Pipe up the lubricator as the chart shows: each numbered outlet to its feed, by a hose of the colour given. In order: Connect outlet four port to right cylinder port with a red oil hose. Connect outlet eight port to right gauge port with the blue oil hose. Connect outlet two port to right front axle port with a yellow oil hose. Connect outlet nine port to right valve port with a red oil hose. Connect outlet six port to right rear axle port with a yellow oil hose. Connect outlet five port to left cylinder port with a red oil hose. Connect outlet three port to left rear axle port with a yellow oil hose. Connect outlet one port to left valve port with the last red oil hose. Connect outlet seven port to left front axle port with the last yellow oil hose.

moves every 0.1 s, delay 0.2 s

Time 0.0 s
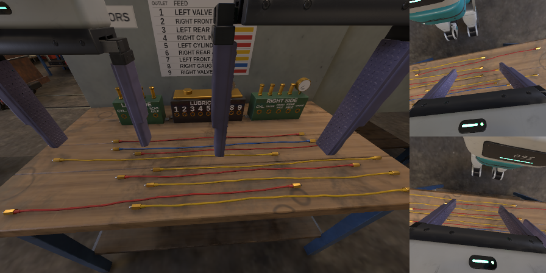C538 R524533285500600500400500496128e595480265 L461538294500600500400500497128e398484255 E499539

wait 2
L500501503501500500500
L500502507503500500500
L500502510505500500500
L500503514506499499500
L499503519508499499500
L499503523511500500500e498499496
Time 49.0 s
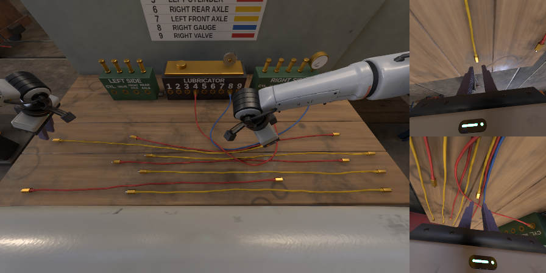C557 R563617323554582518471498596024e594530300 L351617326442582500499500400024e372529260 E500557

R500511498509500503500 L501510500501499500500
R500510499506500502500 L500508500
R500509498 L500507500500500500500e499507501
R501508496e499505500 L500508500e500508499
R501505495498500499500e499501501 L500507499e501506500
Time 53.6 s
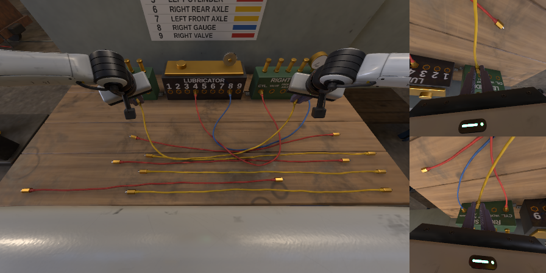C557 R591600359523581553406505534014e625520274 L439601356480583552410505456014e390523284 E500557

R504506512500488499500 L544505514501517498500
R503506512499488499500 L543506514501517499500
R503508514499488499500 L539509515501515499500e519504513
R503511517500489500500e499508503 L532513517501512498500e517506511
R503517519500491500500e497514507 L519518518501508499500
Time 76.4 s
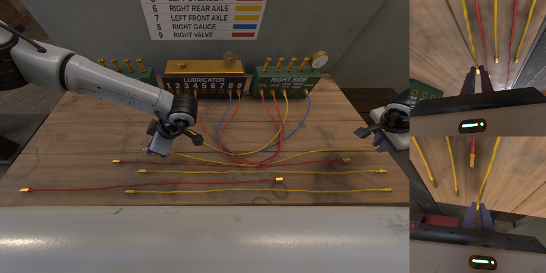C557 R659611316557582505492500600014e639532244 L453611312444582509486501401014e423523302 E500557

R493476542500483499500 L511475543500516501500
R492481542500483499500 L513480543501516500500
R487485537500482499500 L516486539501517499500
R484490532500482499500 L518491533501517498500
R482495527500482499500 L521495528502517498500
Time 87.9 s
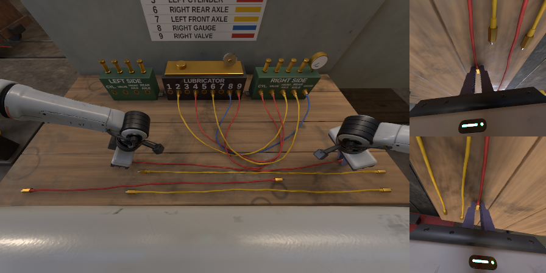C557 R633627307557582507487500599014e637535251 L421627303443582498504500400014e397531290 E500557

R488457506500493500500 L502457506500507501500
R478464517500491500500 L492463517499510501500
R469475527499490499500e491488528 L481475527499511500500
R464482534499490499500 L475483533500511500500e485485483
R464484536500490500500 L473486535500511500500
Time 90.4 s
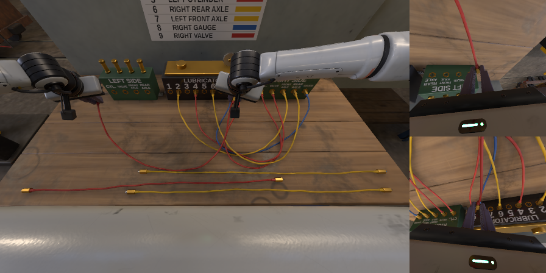C557 R527602360508583555405490528014e591527301 L396602358473581553406491466014e374524263 E500557

R458509514501486502500 L500509514499514501500
R469512515501490502500 L500512517499514501500
R483516517501494501500 L501516519500510501500
R493520518501497501500 L501520520500506501500
R499518518 L500518519
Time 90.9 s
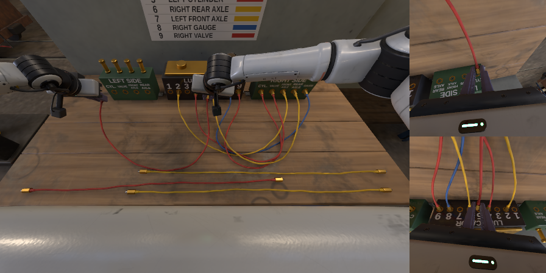C557 R502608369489582557401487500014e576533305 L395608367488581557401489495014e375526265 E500557

R501514517 L500513517
R500507516 L500506516
R500502514 L500502514e509499512
R500499509 L500499509e506498508
R501499503500500500500 L500499503e502498502
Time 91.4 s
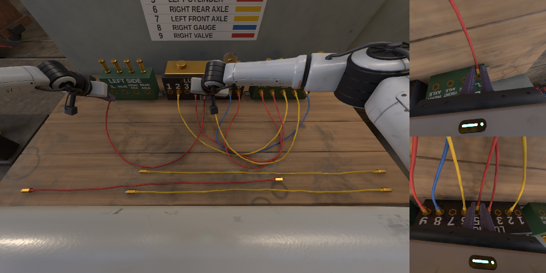C557 R501615378487581557401486498014e573538305 L395615375489582557401488498014e380528273 E500557

R501500500
hold
hold
R500500502 L500500503
R500501505 L500500506501499500500
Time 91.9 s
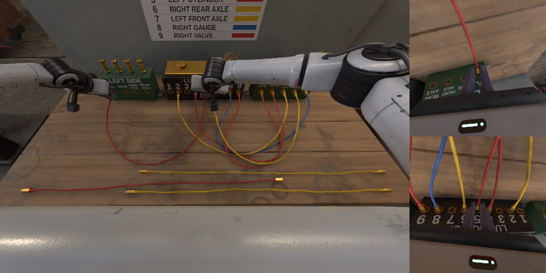C557 R501615380487581557401486498014e572538305 L395615378489581557401488498014e381528275 E500557

R500501507 L500499507
R500500507 L500499507
R500499507 L500499506
R500498508 L500499507
R500498510 L500499509
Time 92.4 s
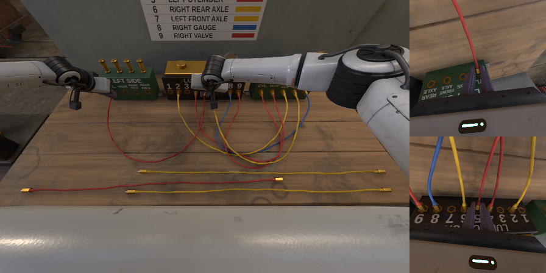C557 R501615383488582556401486498014e570538306 L395615381488581557401488497014e383528277 E500557

R500498512 L500498511
R500498514 L500498513
R500497515 L500498514
R501497515 L500498514
hold
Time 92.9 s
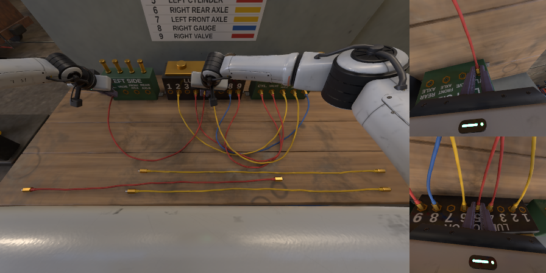C557 R501615385488583555401486498014e568539306 L395615383488582556401488497014e385529280 E500557

hold
hold
R500498508 L500498507
R500499504 L500499504
R500500501 L500500500
R500501498 L500500498
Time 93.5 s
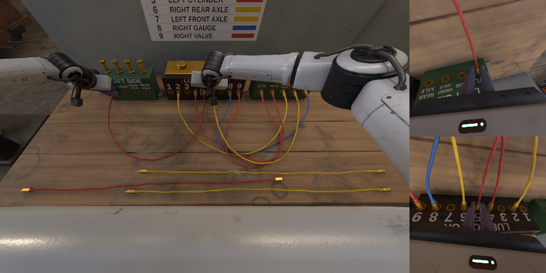C557 R501615384488582556401486498014e568539306 L395615383488582556401488497014e385529279 E500557

R501501497 L500500498
hold
L500500498
hold
R500501497499500499510 L500500498499500500510
hold
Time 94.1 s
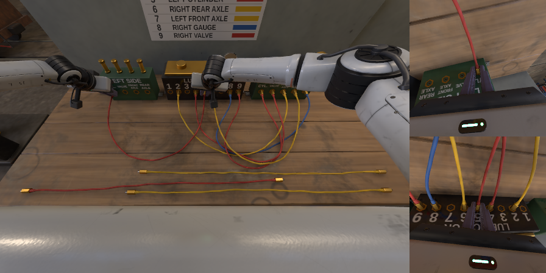C557 R501615384487581558401486498014e570539305 L395615382488581558401488497014e384529278 E500557

hold
hold
R501499500
hold
R500500500
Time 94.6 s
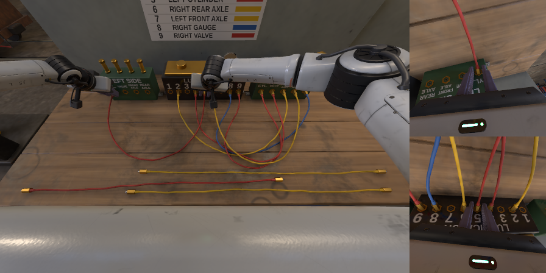C557 R501615383488581557401487498024e569539306 L395615382488581557401488497024e384529278 E500557

hold
hold
hold
R501489493 L502489492
R505478484 L504478484
R516471478 L507471478
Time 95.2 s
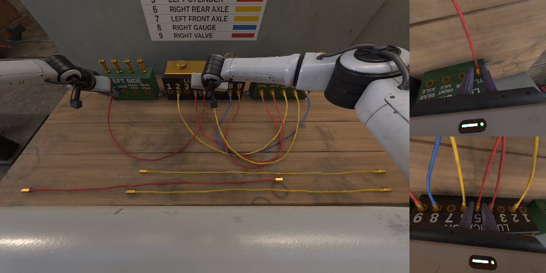C557 R501615383488581557401487498024e569539305 L395615381488581557401488497024e384528278 E500557

R527472476500501500500 L511472475500499500500
R537478477499503500500 L514478475500496500500
R544485477499506500500 L516486475500493499500
R548492477499510499500 L515493476500491499500
R550498476499513499500 L514498477500489499500
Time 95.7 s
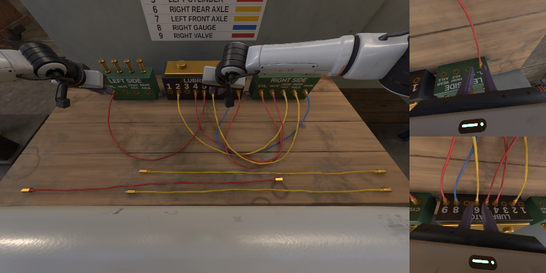C557 R514601371489581557401486501024e586529303 L401601369486581557401488493024e377523268 E500557

R551501476498514499500e530493484 L514500478501487499500e504495505
R552502476498515498500 L514501477501486499500
R551502476498515498500 L515501476500486499500
R551502475498515499500 L514502475500486499500
R551502475499516499500 L515501476500486499500
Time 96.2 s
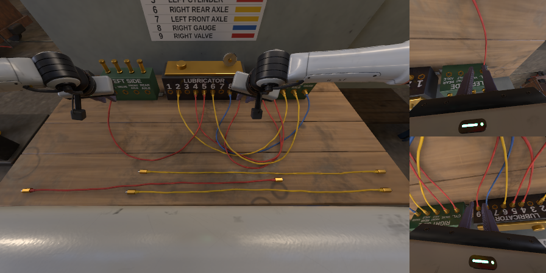C557 R541600358505582557404488525024e604525294 L409600356475580554405490470024e377522267 E500557

R551502475499516498500 L515501475500486499500
R551501475498515498500 L515501475501486499500
R551501475498515498500 L515501475501486499500
R550501475498515498500 L515501475500486499500
R550501475499515499500e520500471 L515501475500486499500
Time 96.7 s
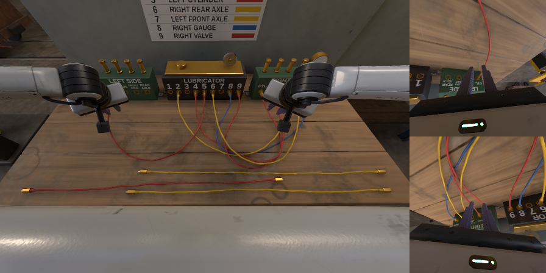C557 R569601345521583551415491551024e620526281 L417600342463580547416493446024e381521273 E500557

R550501475499515499500 L515501475500486499500e518499518
R550501474498515498500 L515501474500485500500e519498519
R549501474498515498500 L515501475501485499500e518500517
R549501474499515498500 L515502475501486499500
R549500474499515499500 L515501474500486499500
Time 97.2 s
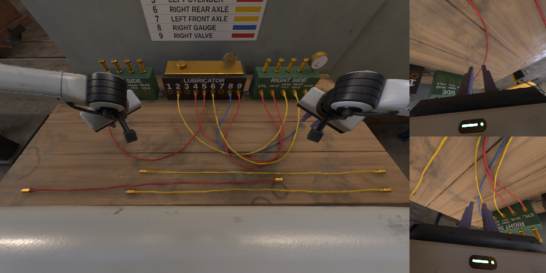C557 R600601329538584540434494575024e634527260 L426601327452580535436495423024e391521284 E500557

R549501474498515499500 L516501474500486499500
R549501474499515498500 L516501475501486499500e523495515
R548501474499515498500 L516502475501486499500e527485515
R548501474499515499500 L516501474500486499500e527486513
R549500474499515498500 L516501474500486499500e524488511
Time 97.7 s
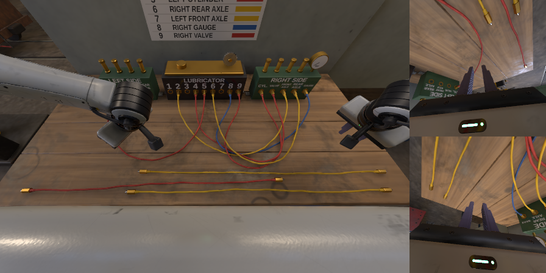C557 R624602317548583528455496589024e639531244 L434601314446580525456498410024e400521291 E500557

R548500474499514498500 L515501475500486499500e523490509
R547501474499514499500 L514502477501486499500e520496508
R545504475499514499500 L514505478501487499500
R541508477499513498500 L513509480500489499500
R529517484499509498500 L510517484500491499500
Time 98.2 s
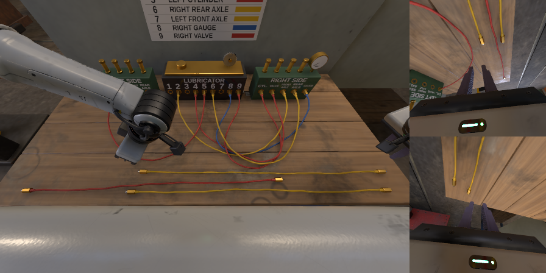C557 R651602303555583512481499598024e641535227 L443602301442581511481500402024e413516297 E500557

R516525491499505499500 L507525488500494499500
R506527497 L504527494500497499500
R501524499 L502524498
R500514500 L500514500
hold
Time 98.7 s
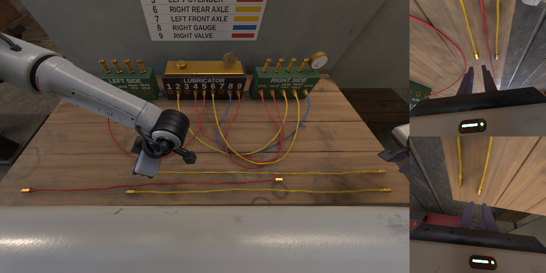C557 R662615296557582504493500600024e641535225 L447615294442582504493500400024e420525301 E500557

L500500500
hold
R499500500500501500500 L500501500
R498505500500504500500 L501505500500497500500
R496510500500506500500 L501511500500494500500
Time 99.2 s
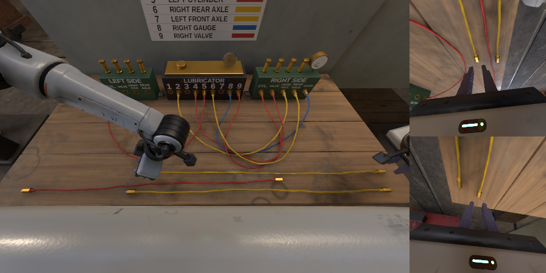C557 R662616296557582504493500600024e641535225 L447616294443582504493500400024e420526301 E500557

R496514500500505500500 L500514500499495500500
R498516499500503500500 L500515499499497500500
R499514500 L500514499
R500512501 L500513500
R500511500 L500512500
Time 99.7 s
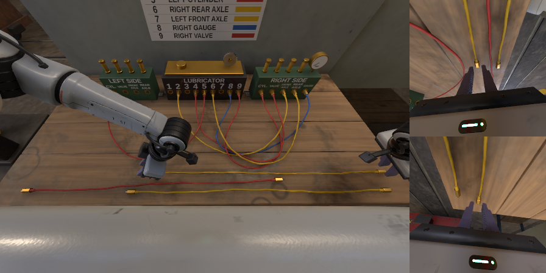C557 R660623297557582500501500600024e641535232 L447623294442582499500499400024e421531302 E500557

R500510500 L500510500
R500506500 L500506500
hold
L501500500
R499500500500501500500
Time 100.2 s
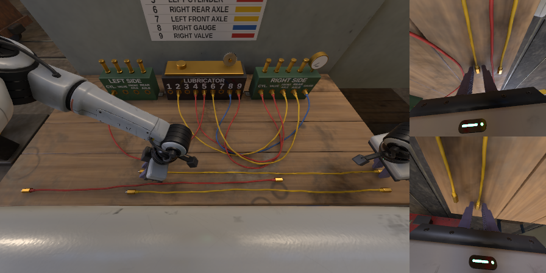C557 R661627296557582500501500600024e641535234 L447627294442582500500500400025e422534302 E500557

hold
R500500500
R501500500500500500476 L500500500500500500476
hold
R500500500
hold
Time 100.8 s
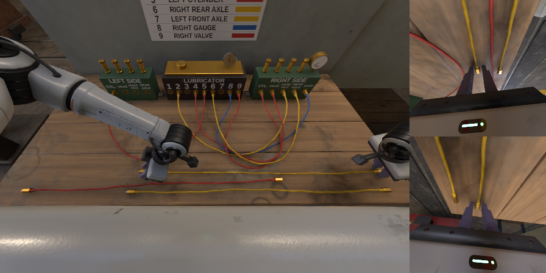C557 R661627297557582499501500600024e641535234 L448627294442582500500500400024e422534302 E500557

hold
hold
hold
hold
R498486500 L502486500
R495471500500499500500 L504471501
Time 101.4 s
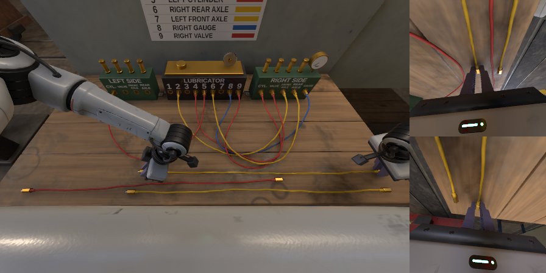C557 R660627296557582499501500600014e641535234 L448627294442582500500499400014e422534302 E500557

R490460503500495500500 L503460504500504500500
R486456509500492500500 L500456509500508500500e494466495
R477465521500491500500 L490465520500510500500e486470492
R468478532499490500500 L479477531500510501500
R463485539499490499500 L472486537500509501500
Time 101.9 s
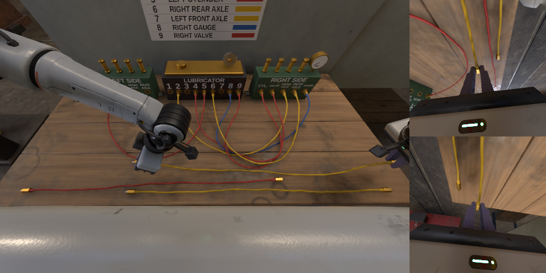C557 R653608301556582506491499600014e641534229 L447608299443582506489500401014e417520300 E500557

R462488540500490500500 L471488538500509500500
R463488539500491500500 L471488538500509500500
R463488539500491500500 L471488538501509500500
R462489539500491501500e487490540 L473489538501510500500
R461489538501490501500 L475490538501512501500
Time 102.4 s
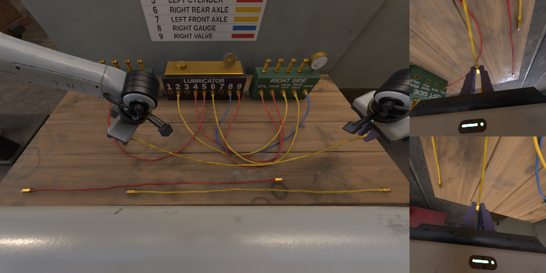C557 R635601320556582514475500597014e639532247 L433602317445582514474499403014e405515293 E500557

R460490535501490501500 L480493537500515501500
R459493530501490501500 L487495535500516500500
R456496526502489501500 L493498527501515500500
R453498524502488502500 L497499519501513500500
R449500520502487503500 L500500514501511499500e496497495
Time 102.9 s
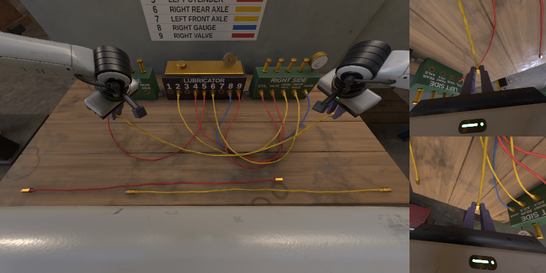C557 R610596340550582527455499589014e629527270 L422597338451582529449499414014e394513285 E500557

R446503516502486504500e484496521 L501501513500510499500
R445504513502486504500 L502502512500510500500
R445504512502486504500 L503503512500510500500
R444505512502486504500 L503503512500511500500
R444505512502486504500 L504502512500512499500
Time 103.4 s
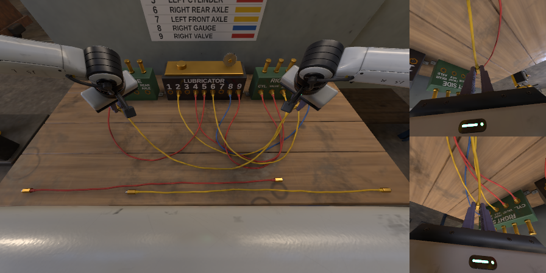C557 R583597348538584539436493577014e620526281 L422598345457582538434500425014e393512283 E500557

R444505512502486504500 L505503512501512499500
R445504511503486504500 L506504511501512500500e493509496
R445504511503486504500e476501517 L507504511500513500500e492513496
R444504511502485504500 L508504512500513499500e492510495
R444503511502485504500 L507504512500513499500
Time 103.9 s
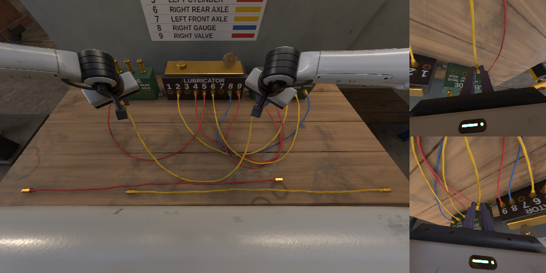C557 R552600354521584551419486557014e608528292 L425600351467582547418500442014e390514281 E500557

R444504511503486504500 L508504511501514500500
R444504511503486504500 L508504511501514500500
R444504510502486504500 L507504511500513500500
R444504510502486504500 L507504510500512499500
R444504510503486504500 L507505509500511499500
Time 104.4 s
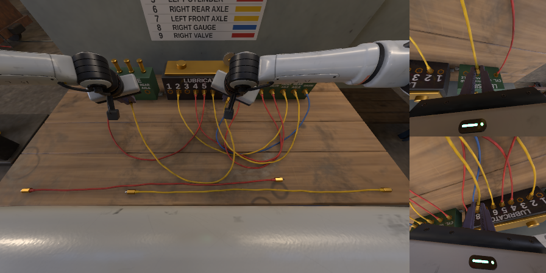C557 R518602360499582557407478530014e590531301 L429602358482582554406501467014e387518279 E500557

R444504510503486504500 L506505509500510500500
R445504510502486504500 L505505509500510500500
R451507511502488503500 L506507511500511500500
R459510513502490503500 L506510514500511499500
R474516516502493502500 L506515517500509499500
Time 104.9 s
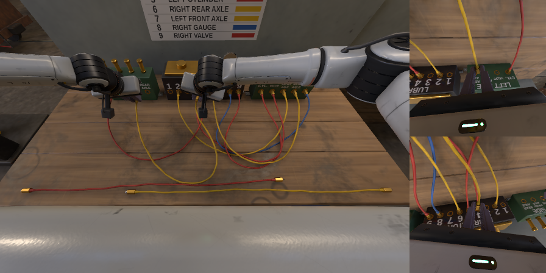C557 R491605365481580557404471507014e576534305 L432605363492582557401501485014e386519279 E500557

R489519518 L505519520501507500500
R497519519500499501500 L503519520501504500500e508518511
R500515519 L501515518
R501509517 L499508517
R501503515 L500502516
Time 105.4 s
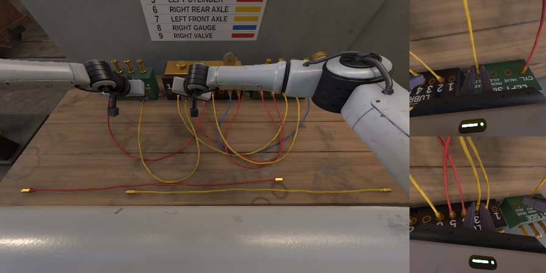C557 R480614374474578556405469499014e565542305 L434614373500582557400502498014e389526283 E500557

R501500509 L501500509
R500499503 L500499503
hold
hold
R501500503501501500500 L500500503
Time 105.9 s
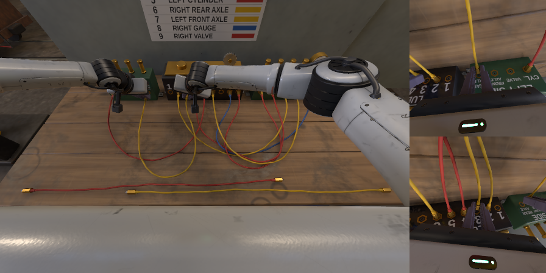C557 R480615379474578556405469499014e562543305 L434616378500582558400502498014e392528286 E500557

R502501506501502500500 L500500505
R501501506 L500499506
R500500506 L499499507
R500499507 L500499507
R501499508 L500499508
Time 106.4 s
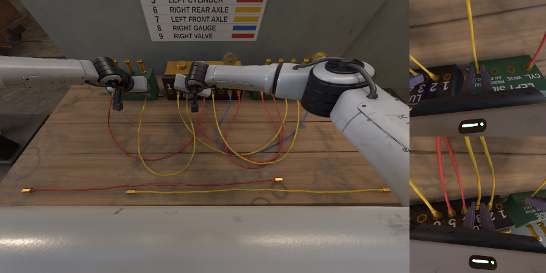C557 R481616381475578557405469500014e561544305 L434615381500582557400502498014e393528287 E500557

R501499510 L499499509
R501499512 L499499511
R501498514 L499498513
R501498516 L499498514
L499498514
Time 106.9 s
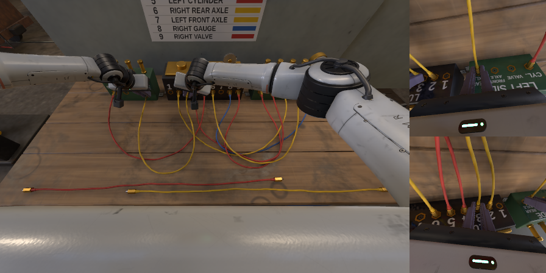C557 R481616384474579556405469500014e558544306 L434615383500583556400502498014e395528290 E500557

hold
R502497511
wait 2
R501498508 L500498507
R501499504 L500499503
R501500501502501500500 L500500500502500500500
